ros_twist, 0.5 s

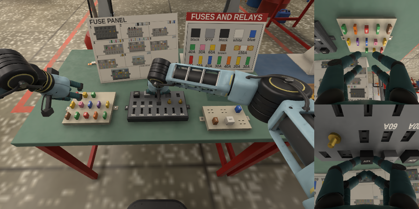R 594 -2 65, 51 2 -86, -3 100 1, 21, tips 18 -18 129, 19 19 130, -19 5 126, -19 -5 126. L 479 309 159, 50 0 -87, -1 100 0, 23, tips 19 20 131, 19 -19 131, -19 -19 131, -19 20 131. Base. Head 0 52. Camera 126 1 541, 62 0 -78, 0 -100 0

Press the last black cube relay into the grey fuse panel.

right_twist: {linear: {x: 0.001, y: 0.000, z: 0.019}, angular: {x: 0.01, y: 0.00, z: 0.00}}
right_gripper: {position: 0.006}
right_thumb: {thumb_x: 0.000, thumb_y: 0.000, thumb_z: 0.000}
right_index: {index_x: 0.000, index_y: 0.000, index_z: 0.000}
right_middle: {middle_x: 0.000, middle_y: 0.000, middle_z: 0.000}
right_ring: {ring_x: 0.000, ring_y: 0.000, ring_z: 0.000}
left_twist: {linear: {x: 0.001, y: 0.000, z: 0.000}, angular: {x: 0.00, y: 0.00, z: 0.00}}
left_gripper: {position: 0.024}
left_thumb: {thumb_x: 0.000, thumb_y: 0.000, thumb_z: 0.000}
left_index: {index_x: 0.000, index_y: 0.000, index_z: 0.000}
left_middle: {middle_x: 0.000, middle_y: 0.000, middle_z: 0.000}
left_ring: {ring_x: 0.000, ring_y: 0.000, ring_z: 0.000}
cmd_vel: {linear: {x: 0.000, y: 0.000}, angular: {z: 0.000}}
head: {pan: 0.00, tilt: 0.00}
